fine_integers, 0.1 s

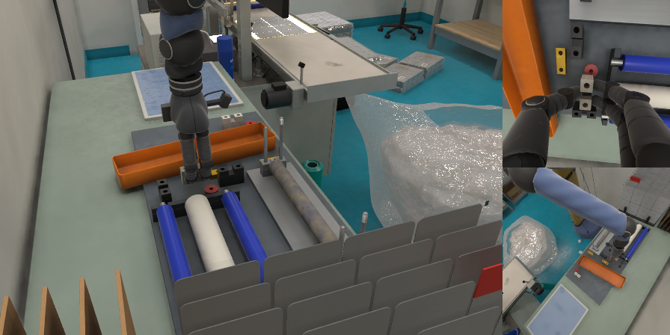R 755 -683 944, -1 -5 -100, 17 99 -5, 15, tips 0 -19 176, 15 18 178, -15 18 178. Base. Camera 1008 55 1442, -39 -74 -54, -88 47 -2
75498,-68336,94414,-2607,-31238,734,1467,0,-1875,17564,1517,1847,17763,-1517,1838,17761,0,0,0

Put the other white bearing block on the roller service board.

76364,-70746,91799,-2626,-31317,851,0,0,-655,17058,1517,928,17406,-1517,923,17412,5,3,0
